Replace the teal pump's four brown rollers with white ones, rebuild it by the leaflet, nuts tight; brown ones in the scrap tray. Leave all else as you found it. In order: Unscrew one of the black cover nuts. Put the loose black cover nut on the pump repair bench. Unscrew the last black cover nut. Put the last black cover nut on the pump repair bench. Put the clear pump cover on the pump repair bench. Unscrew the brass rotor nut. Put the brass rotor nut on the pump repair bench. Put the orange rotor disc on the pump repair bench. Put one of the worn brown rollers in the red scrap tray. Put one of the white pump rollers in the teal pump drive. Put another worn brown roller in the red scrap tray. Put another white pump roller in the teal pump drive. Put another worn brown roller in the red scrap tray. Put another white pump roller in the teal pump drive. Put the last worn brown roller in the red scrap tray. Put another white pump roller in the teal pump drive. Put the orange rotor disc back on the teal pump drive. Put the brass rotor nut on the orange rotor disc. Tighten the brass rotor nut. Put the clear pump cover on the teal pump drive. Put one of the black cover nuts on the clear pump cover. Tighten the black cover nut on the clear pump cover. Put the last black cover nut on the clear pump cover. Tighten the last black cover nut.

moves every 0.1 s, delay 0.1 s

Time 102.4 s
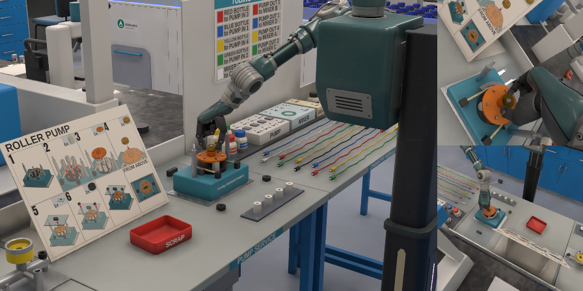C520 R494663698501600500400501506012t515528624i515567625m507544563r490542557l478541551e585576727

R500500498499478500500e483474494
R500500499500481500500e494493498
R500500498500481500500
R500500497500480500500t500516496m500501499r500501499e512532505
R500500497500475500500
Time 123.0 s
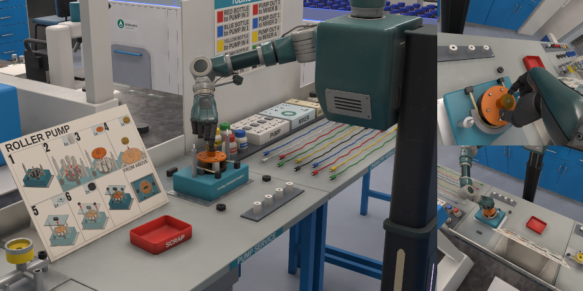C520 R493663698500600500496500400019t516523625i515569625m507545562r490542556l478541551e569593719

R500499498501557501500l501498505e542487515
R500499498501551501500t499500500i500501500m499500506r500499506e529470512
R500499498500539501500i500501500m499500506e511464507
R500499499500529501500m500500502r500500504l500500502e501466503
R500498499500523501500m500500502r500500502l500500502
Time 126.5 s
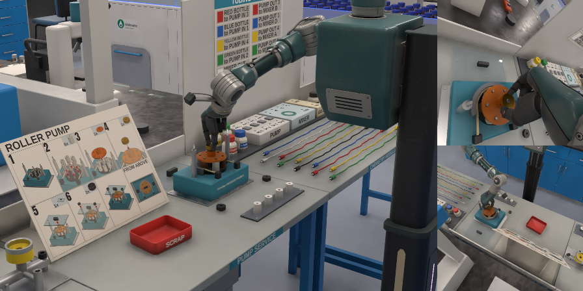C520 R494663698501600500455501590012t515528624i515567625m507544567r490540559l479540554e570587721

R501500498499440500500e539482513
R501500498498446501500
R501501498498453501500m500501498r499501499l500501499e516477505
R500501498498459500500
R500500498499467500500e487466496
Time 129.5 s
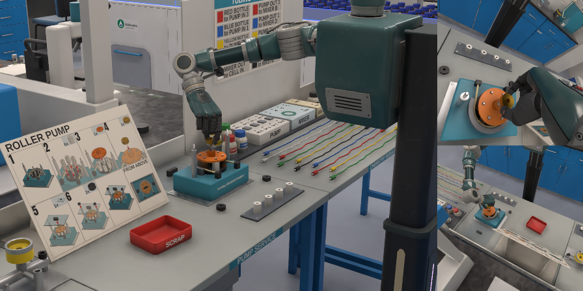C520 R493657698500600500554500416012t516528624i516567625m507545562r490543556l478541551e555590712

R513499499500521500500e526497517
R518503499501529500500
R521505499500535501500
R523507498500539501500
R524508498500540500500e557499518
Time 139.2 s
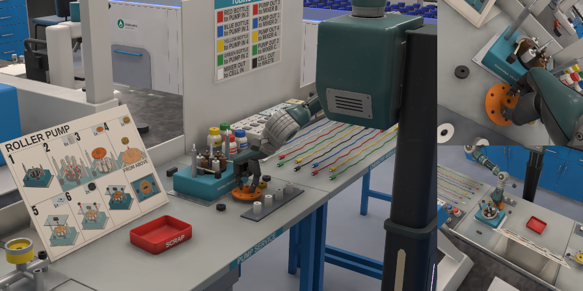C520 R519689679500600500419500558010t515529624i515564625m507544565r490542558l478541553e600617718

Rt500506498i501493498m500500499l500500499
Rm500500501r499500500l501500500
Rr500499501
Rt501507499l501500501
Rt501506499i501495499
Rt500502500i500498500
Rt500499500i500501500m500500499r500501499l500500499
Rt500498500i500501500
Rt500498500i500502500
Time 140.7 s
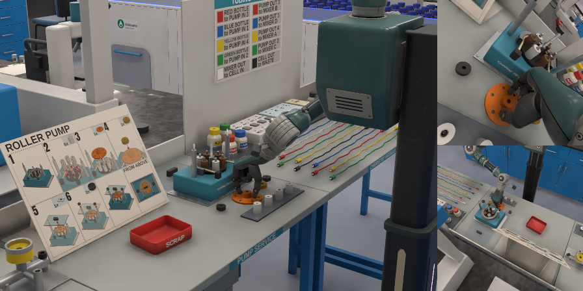C520 R519691679500600500419500559021t515522624i515572626m507543570r490541561l478540555e600619717

Rr500498503l500500502
R500498499r500499503
R500490499m500500501
R500479499r500501502l501500502
R499465499e500484509
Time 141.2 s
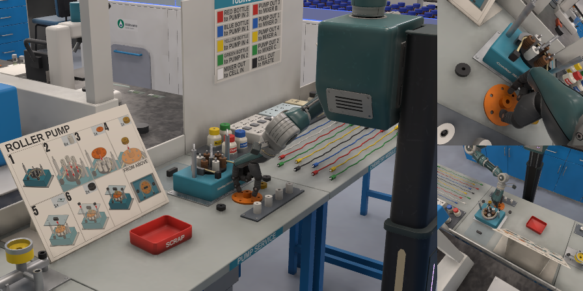C520 R519689680500600500419500559021t515521624i515573626m506543574r490540565l478540557e600618717

R497455501500498500500t500503500i499496500l501500502e500478511
R491450507500491500500t500505500i500494500e503470514
R484451514500483499500t500502500i500497500e506464515
R474457523500473499500t501505499i501494498r500500499
R467464530500465499500t500501500i500498500r499500500
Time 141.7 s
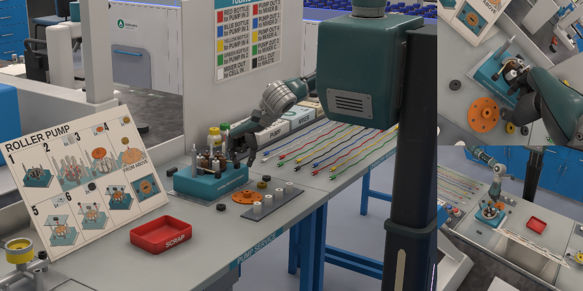C520 R513665685501600500408500540015t515525624i515568625m506543574r490540566l479539560e602602724

R465473532499463500500t500503499i500495499r500500499
R467480530499464500500t501507498i501492498m500501498r500500498l500500498e494466508
R470488528499467501500t500500501i500501500m500501501r501500500l500499500e486472505
R471495527499470501500t500498501i499504501m500500501r500500501
R474505523499474501500l500500501
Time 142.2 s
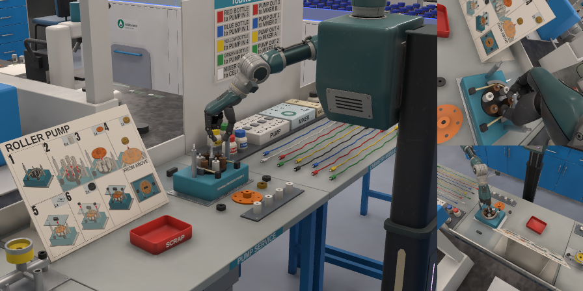C520 R498656699501600500401501486009t515529624i516563625m506544573r490540565l479539559e599589727

R480516517500479501500
R487523511500485501500
R494524505500491500500
R498519501
R501511498
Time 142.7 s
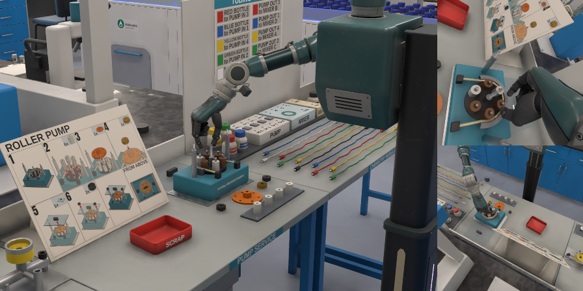C520 R490665706500600500409500459013t515527624i515566625m506543574r490540566l478539560e590592726

R501503498
hold
hold
R500505499
R499510500
R499513500
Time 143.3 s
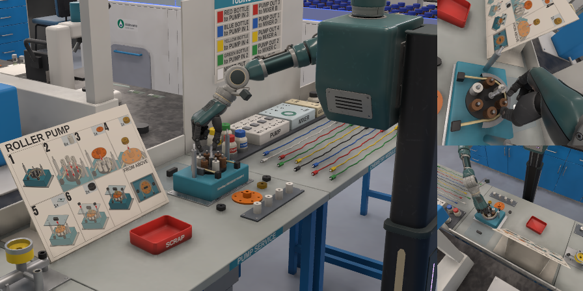C520 R490668706500600500409500459013t515527624i515566625m506543574r490540566l478539560e589595725

R500510499
R501507498
hold
hold
Rt500503500i500497500
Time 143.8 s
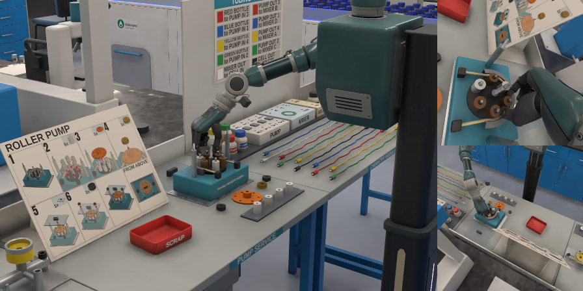C520 R490672706500600500409500459013t515527624i515566625m506543574r490540566l478539560e588597725

Rt500505500i500495500
hold
Rt500504500i501495500
Rt500504499i501495499m500500499
Rt500509497i501490497m500500497r500500497l501500498
Rt501513496i502487495
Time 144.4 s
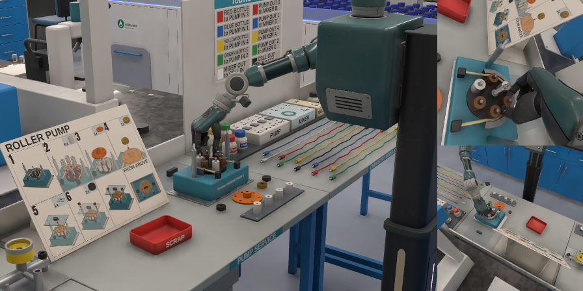C520 R490672706500600500409500459008t515530625i516563626m506543574r490540566l478539559e588597725

Rm500500497r500500497l501500497
Rt502515496i502487496m500500497r500500497
Rm500500497r500500497l501500498
Rm500500497r500500497l500500498
hold
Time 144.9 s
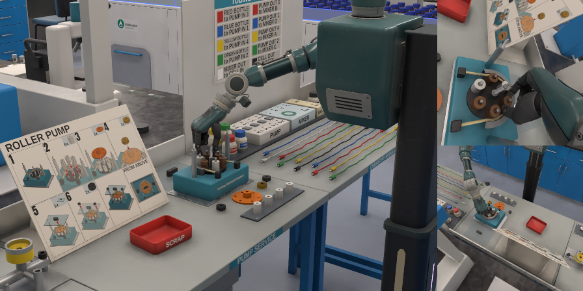C520 R490672706500600500409500459006t515531624i515562625m506544569r490540561l479539555e588597725

R500494499m500500497r500501497l500500498
R500484499
R500471498m500500497r500501497l500501498e504485504
R500460498e505480505
R499456495m500501498r500501498l500501498e502480504
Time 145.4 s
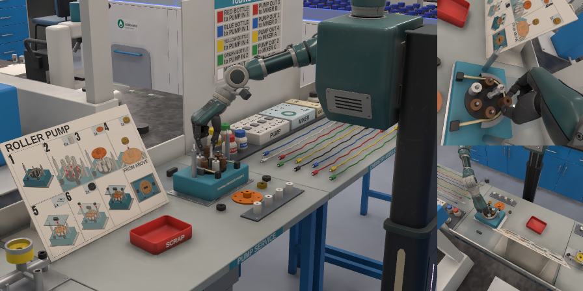C520 R490664706500600500409500459006t515531624i515562625m506544565r490541557l479540553e589594725

R496460488e501482503
R492467476
R488475461m500501499r499502499l500501499
R484483449
R481491441
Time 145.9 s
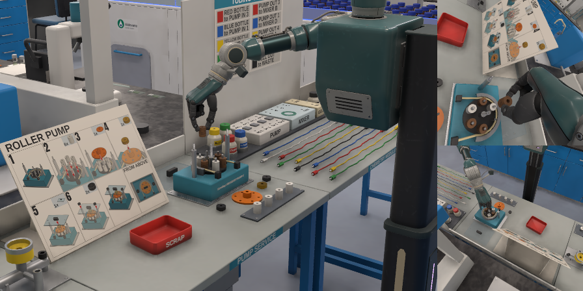C520 R487647695500600500409500459007t515531624i515562625m506545563r490543556l478541551e588585726

R480497439
R481500438e461500487
R481504438501500501500e459500484
R481506438
R481509439
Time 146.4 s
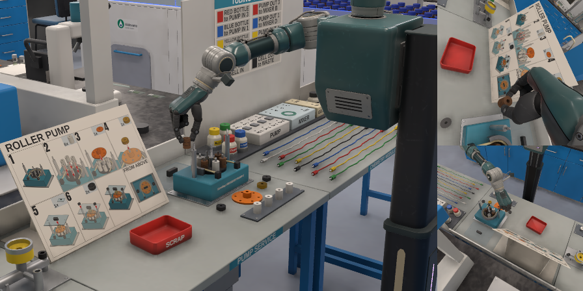C520 R476648662500600501409500459007t515531624i515562625m506546563r490543555l478542551e565585719

R481511440
R481516440
R482520441e461517466
R483527446e466520465
R485534452e472524465
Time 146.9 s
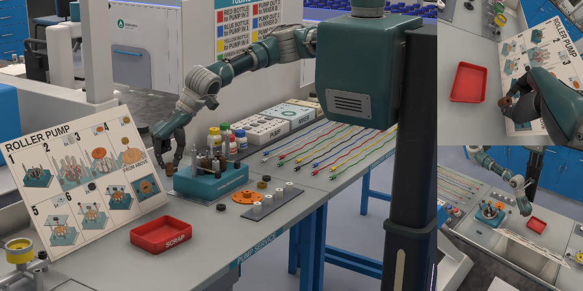C520 R467656633500600500409500459007t515531624i515562625m506546563r490543555l478542551e545593703

R489541463e480529468
R494544475e489530474
R497541487e497526483
R500533495
R501520499
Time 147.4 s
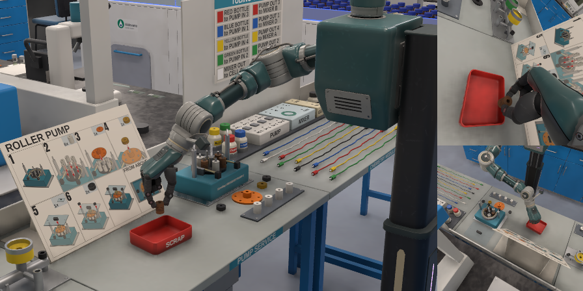C520 R463676622500600500409500459007t515531624i515562625m506546563r490543555l478542551e540606691

R501509500
hold
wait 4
R501499500
hold
hold
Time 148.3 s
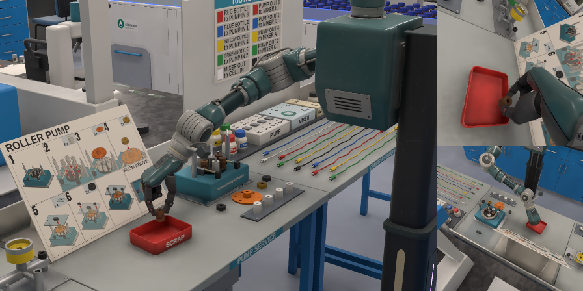C520 R463678622500600500409500459007t515531624i515562625m506546563r490543555l478542551e540607691

hold
R502508498500499500500
R503516496
R503522497t503514496
R502520498
